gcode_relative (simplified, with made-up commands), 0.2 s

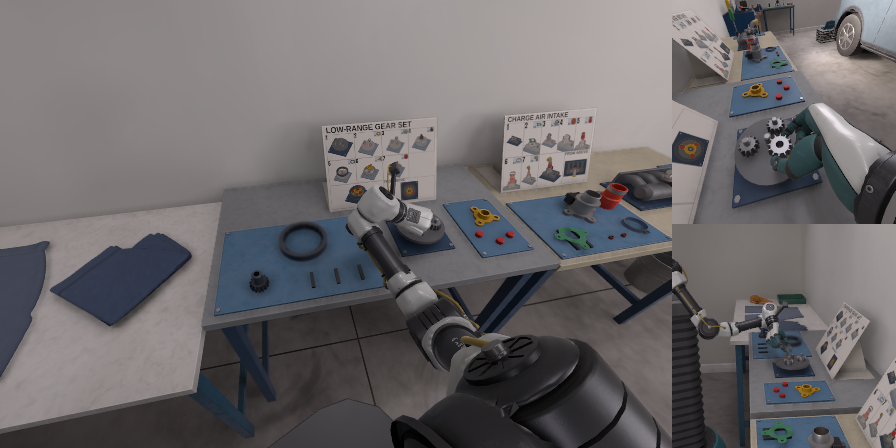R 438 -582 87, 40 -51 -76, -79 -62 0, 20, tips 15 22 124, 15 68 125, 7 45 63, -10 43 56, -22 42 51. Base. Head -33 43. Camera 66 -50 640, 60 -39 -69, -54 -84 0

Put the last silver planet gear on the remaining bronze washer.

G91 G1 X0.3 Y0.0 Z-9.1 A0.0 B0.0 C0.0 S5.0
M100 (thumb) -1.5 0.0 0.1
